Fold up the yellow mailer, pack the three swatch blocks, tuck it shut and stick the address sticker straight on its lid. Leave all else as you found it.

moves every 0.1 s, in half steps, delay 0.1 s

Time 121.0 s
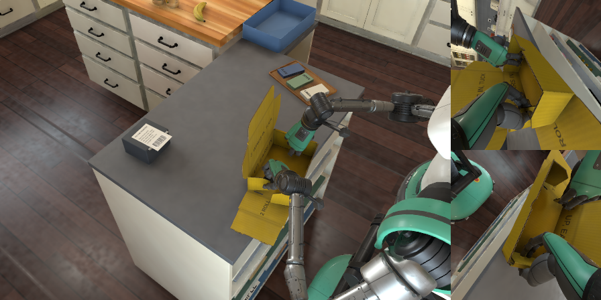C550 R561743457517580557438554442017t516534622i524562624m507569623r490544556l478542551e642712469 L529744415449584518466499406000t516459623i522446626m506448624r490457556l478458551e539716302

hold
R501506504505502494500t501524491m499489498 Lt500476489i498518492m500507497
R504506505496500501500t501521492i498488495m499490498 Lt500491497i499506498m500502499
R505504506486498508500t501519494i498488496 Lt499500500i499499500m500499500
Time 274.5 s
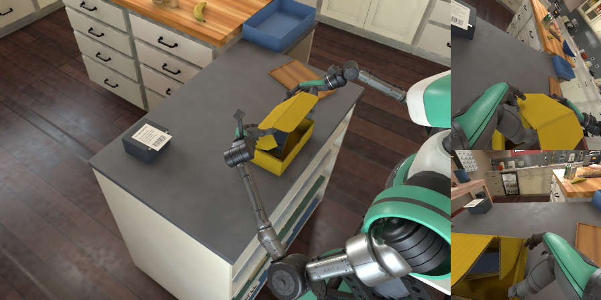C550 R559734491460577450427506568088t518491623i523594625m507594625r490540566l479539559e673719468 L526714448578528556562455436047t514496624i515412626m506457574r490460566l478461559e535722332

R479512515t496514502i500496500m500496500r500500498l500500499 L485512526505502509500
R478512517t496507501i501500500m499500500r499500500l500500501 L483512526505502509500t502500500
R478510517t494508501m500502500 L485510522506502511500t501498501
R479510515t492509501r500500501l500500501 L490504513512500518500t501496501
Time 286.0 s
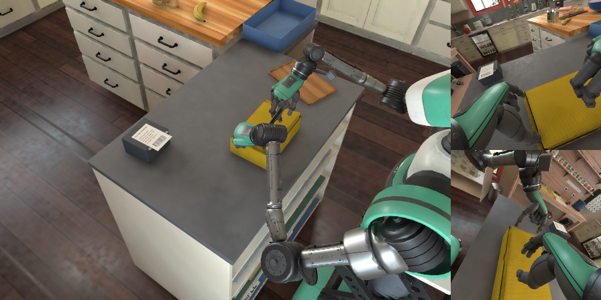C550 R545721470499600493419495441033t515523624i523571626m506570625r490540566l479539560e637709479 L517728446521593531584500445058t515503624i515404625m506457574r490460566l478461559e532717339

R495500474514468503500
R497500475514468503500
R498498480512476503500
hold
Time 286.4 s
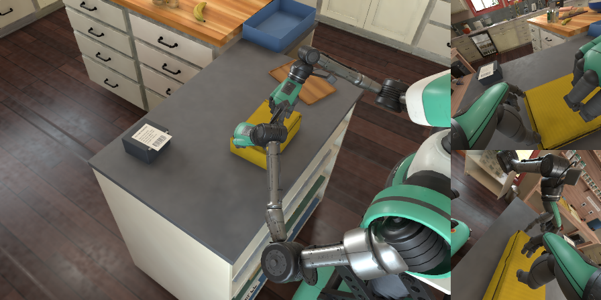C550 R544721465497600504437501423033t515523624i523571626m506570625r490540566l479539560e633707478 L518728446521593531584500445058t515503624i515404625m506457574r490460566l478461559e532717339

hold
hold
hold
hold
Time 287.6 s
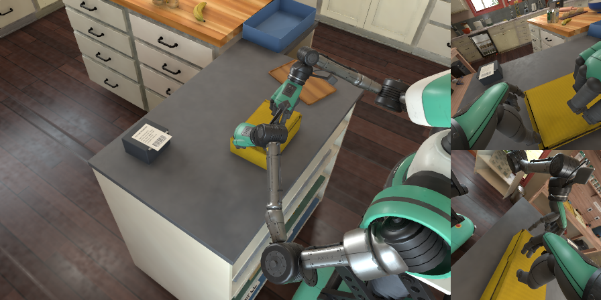C550 R546724468497600506440503420033t515523624i523571626m506570625r490540566l479539560e633707478 L518728446521593531583500445058t515503624i515404625m506457574r490460566l478461559e532717338

R512546518 L501504507478502513500
R502536505 L499506508474502517500
R499524502 L498508506474502517500
R500512500 L498512504483502510500
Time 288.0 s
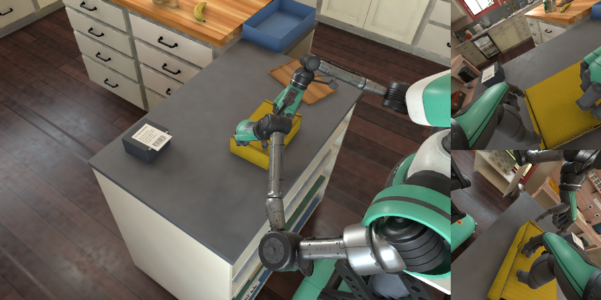C550 R548732472497600506439502421033t515523624i524571625m506570625r490540566l479539560e639710478 L518730447512598515582499443058t515503624i515404625m506457574r490460566l478461559e531714344

L499516502
L499520502
Ri501501500 L500518500
L500510500
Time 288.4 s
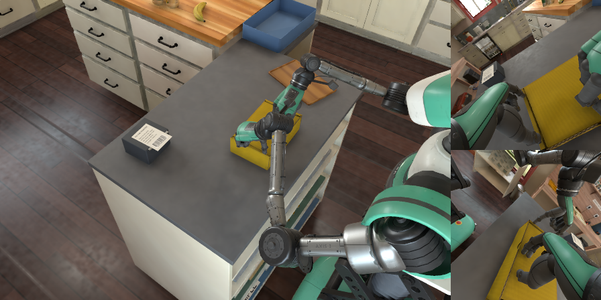C550 R548733471496600505439502421032t515523624i523570625m506570625r490540566l479539560e639710478 L517733446508599511582499443058t515503624i515404625m506457574r490460566l478461559e531713347

hold
Ri501501501
hold
L499508502
L500502504
L502496505
L500504504
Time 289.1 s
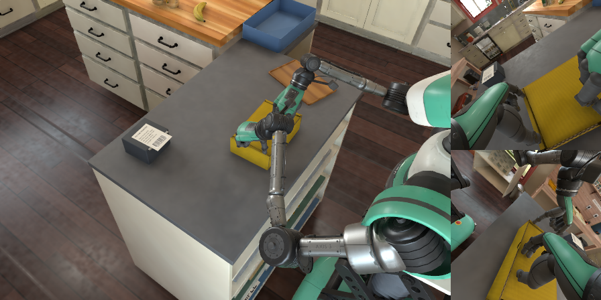C550 R548733471496600505439502421033t514522624i524570625m506570625r490540566l479539560e639710478 L518733447508599511582499443058t515503624i515404625m506457574r490460566l478461559e531713347

Ri500502501 L499514502
L500524500
L500532500
L500542500
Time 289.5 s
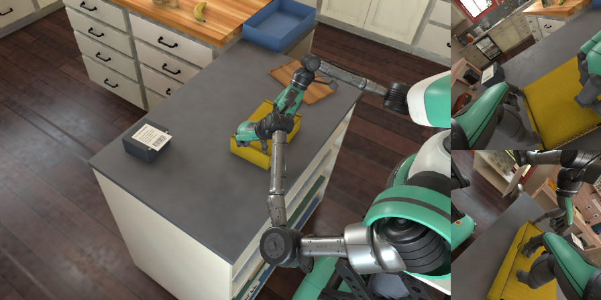C550 R548732471496600506439502421033t514522624i523570625m506570625r490540566l479539560e639710478 L518733447508599511582500443058t515504624i515404625m506457574r490460566l478461559e531714347

L500550500
Lt499498500
Ri501502501 Li501498500
Lt500497501
hold
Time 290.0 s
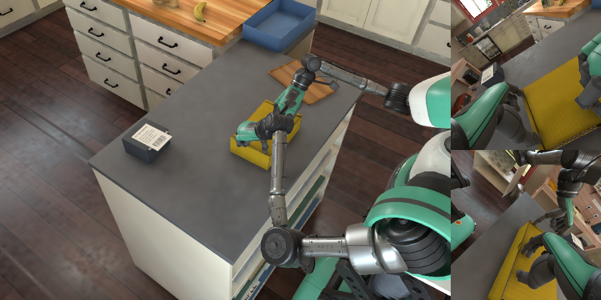C550 R549732471496600506439502421033t514522624i523570626m506570625r490540566l479539560e639710478 L518733447508599512582500443058t515504624i515404625m506457574r490460566l478461559e531714347

hold
R496520505i502503500 L501540498
R496528505 L501530498i501498501
R498536506 L498520499t499498500
R500544504 L497514501i500499500
R500544504i500504502 L497512503t499496501i500505501
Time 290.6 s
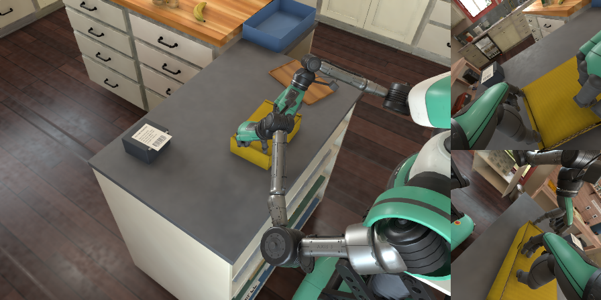C550 R548733471495600505439501421033t515522624i525570624m506570625r490540566l479539560e640711478 L518733447509599511582499443057t516501625i515402626m506457574r490460566l478461559e531714347

Lt500487501i500514501m500500497r500500498l501500498
R500532506t501501501 Lt500479500i500522501r500500497
R500520506t501502501i500505502 Lt501479500i501522501m500500497r500500497l501500497
R500512506 Lt501488500i501514500m500500497r500500497
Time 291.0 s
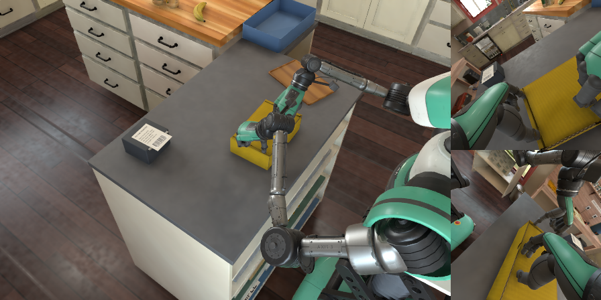C550 R548733471495600505439501421033t514522624i524569625m506570625r490540566l479539560e639711478 L518732447508599511582499443046t515495625i515410627m506457572r490460564l479461558e531714347

R500504504i500505502 Lt500499500i500504500m500500497r500500497l500500498
R498500504 Lt500507500i500496499m500500497r500500497l500500498
R497498501i500504501 Lt500509500i500493500m500500497r500500497l500500498
R497498501t500499499 Lt500511500i500491500m500500497l500499498
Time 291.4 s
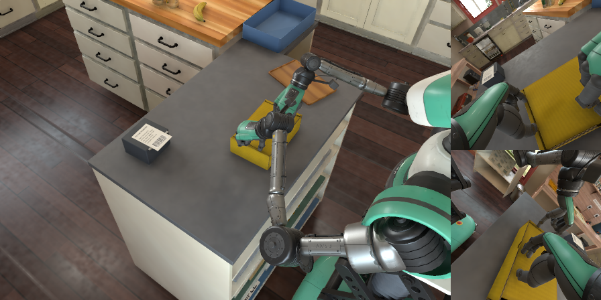C550 R549732472497600505439502421032t515524625i524572626m506570625r490540566l479539560e639710478 L518732447508599511582500443033t515486625i516419627m506456568r490460560l479460555e531714347

R497494501t500499500 Lt500512500i499492500m500499498r500499499
R497490501i500497499 Lt500508499i500491499m500500501r499499501l500499501
R497488501 Lt500506499m500500503r500499502l500500502
R497480501i500497499 Li500493499m500500504r500500503l500501503
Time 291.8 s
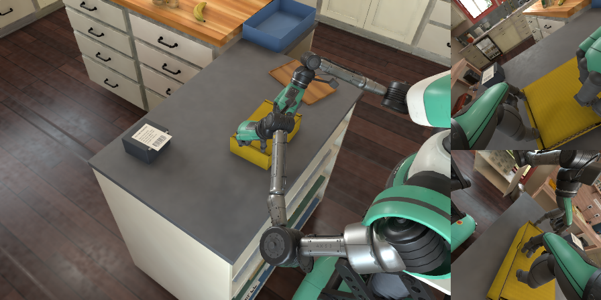C550 R548731472497600506439503421035t515523625i524574627m506570625r490540566l479539560e639710478 L518732447508599511582500443046t515496625i515413627m506456566r490459559l479459553e531714347

R498472499 Lt500504500m500500503
R500480500 Li500495499m500500503r500500502l501501502
Lt500503500r500500502
Lm500500502
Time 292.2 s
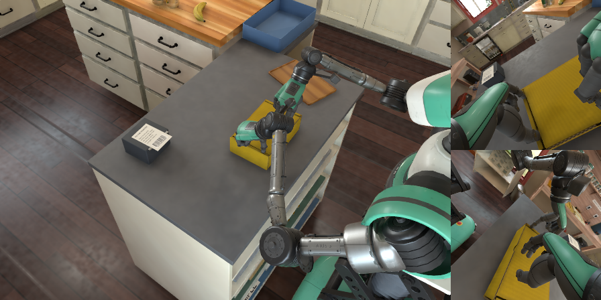C550 R548726471497600506439503421033t515523625i524571626m506570625r490540566l479539560e638708479 L518733447508599511582499443052t515499625i515408626m506456570r490459562l478461556e531714347

Ll500500501
Lr500500501
Ll500500501
R497502501 Lm500500501
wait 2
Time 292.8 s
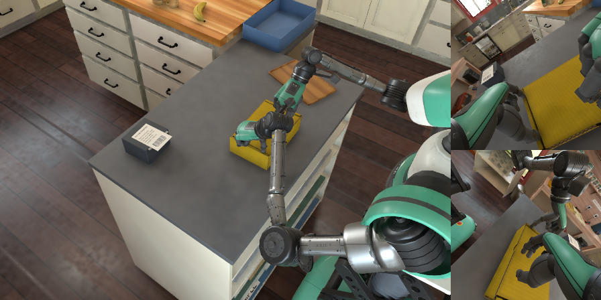C550 R548726472497600506439503421033t515523625i524571626m506570625r490540566l479539560e638708479 L518733447509599511582499443052t515499625i515406625m506456572r490459564l479461558e531714347

Lr500500501
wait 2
L501506498t500504499i500498500
L501496498t500505499i500497500m500500501l500500501
L500482500t500505500i500496500r500500501
L496466498t500497500i500503500
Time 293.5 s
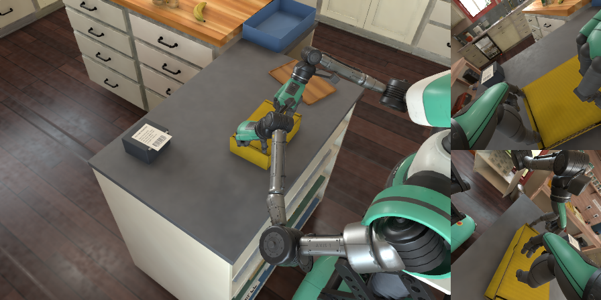C550 R548726472497600506439503421033t515523625i524571626m506570625r490540566l479539560e638708479 L518732447509599510582499443057t515502624i515404625m506456573r490459565l479461559e531714347

L477450487502498505500t500490500i500510500e481478492
L454444475506496511500t500489500i500512500
L432464477510492519500t500489500i500511500
L419492482512490524500t500489500i500512500
